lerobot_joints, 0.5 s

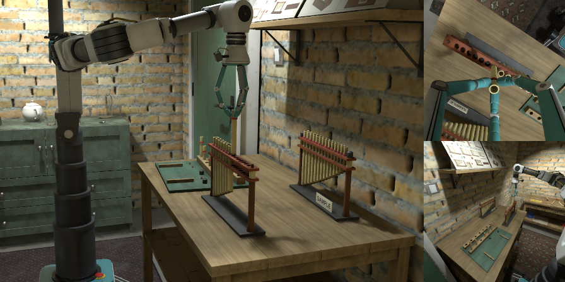R joints 108 76 -92 98 96 -104 -71, 499 -533 1133, -1 0 -100, -7 100 0, 11, tips 0 -12 199, 10 5 199, -11 6 199. Torso joints 411. Base. Camera 66 -1854 1333, 26 94 -20, 96 -26 1
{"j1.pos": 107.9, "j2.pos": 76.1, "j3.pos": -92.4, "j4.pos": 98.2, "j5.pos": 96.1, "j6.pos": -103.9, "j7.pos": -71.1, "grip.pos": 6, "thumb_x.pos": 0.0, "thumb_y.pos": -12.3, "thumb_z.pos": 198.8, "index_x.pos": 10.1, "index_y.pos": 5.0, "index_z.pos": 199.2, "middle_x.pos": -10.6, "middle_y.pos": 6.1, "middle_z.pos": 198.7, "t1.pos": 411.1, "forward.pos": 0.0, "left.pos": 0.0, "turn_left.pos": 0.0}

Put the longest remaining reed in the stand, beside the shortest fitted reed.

{"j1.pos": 107.0, "j2.pos": 76.5, "j3.pos": -92.7, "j4.pos": 98.8, "j5.pos": 95.8, "j6.pos": -102.8, "j7.pos": -70.9, "grip.pos": 0, "thumb_x.pos": 0.0, "thumb_y.pos": -4.8, "thumb_z.pos": 196.4, "index_x.pos": -1.2, "index_y.pos": -2.3, "index_z.pos": 194.2, "middle_x.pos": 1.1, "middle_y.pos": 0.1, "middle_z.pos": 194.0, "t1.pos": 411.1, "forward.pos": 0.0, "left.pos": 0.0, "turn_left.pos": 0.0}
